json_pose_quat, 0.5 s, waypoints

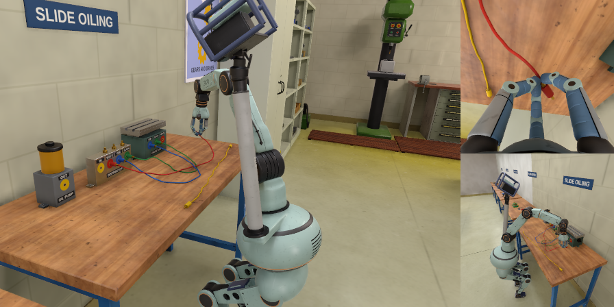R 484 -280 108, 6 -3 -100, 100 -2 7, 0, tips 0 -2 146, 12 8 146, -7 2 143. Base. Camera -528 1111 575, 48 -82 -32, -85 -52 5
{"arm": {"position": [0.484, -0.280, 0.108], "rotation": [0.032, 0.713, 0.700, 0.014], "gripper": 0.000, "thumb": [0.000, -0.002, 0.146], "index": [0.012, 0.008, 0.146], "middle": [-0.007, 0.002, 0.143]}, "base": [0.000, 0.000, 0.000]}

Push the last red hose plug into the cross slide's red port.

{"arm": {"position": [0.517, -0.203, 0.107], "rotation": [0.040, 0.492, 0.869, 0.031], "thumb": [0.000, 0.011, 0.138], "index": [-0.004, -0.003, 0.137], "middle": [0.004, -0.002, 0.137]}}
